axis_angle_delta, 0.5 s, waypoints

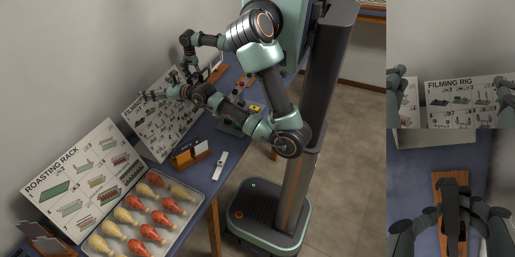R 571 -196 129, 0 -1 -100, 100 -3 0, 16, tips 0 -16 145, 12 17 146, -12 17 146. L 452 238 383, 98 -7 -18, -10 -99 -11, 126, tips 0 75 145, 12 -74 147, -12 -74 147. Base. Camera -182 888 1000, 43 -58 -69, -86 -51 -11

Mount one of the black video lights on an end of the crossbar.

right position: 2.2 1.5 13.7; rotation: -0.27 -0.14 -0.95 1.7; gripper: 0.1; thumb: 0.0 2.5 -1.3; index: 0.0 -2.1 -0.9; middle: 0.0 -2.0 -0.8
left position: 0.0 0.0 0.0
base: 0.0 0.0 0.0
